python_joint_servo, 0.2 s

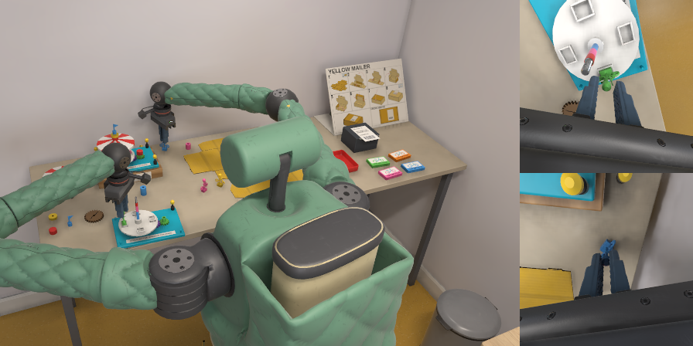R joints 96 22 -106 61 -79 80 -62, 1010 -148 59, 0 0 -100, 99 15 0, 10. L joints 88 52 -86 126 89 -92 -62, 617 182 96, 0 0 -100, -70 72 0, 22. Torso joints 536. Camera -625 568 1155, 65 -49 -58, -56 -83 6
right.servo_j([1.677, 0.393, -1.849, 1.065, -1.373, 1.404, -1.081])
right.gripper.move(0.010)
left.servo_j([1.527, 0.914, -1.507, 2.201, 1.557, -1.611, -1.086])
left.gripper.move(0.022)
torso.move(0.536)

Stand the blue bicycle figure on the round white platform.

right.servo_j([1.701, 0.404, -1.843, 1.095, -1.366, 1.425, -1.029])
right.gripper.move(0.000)
left.servo_j([1.539, 0.933, -1.493, 2.185, 1.577, -1.624, -1.093])
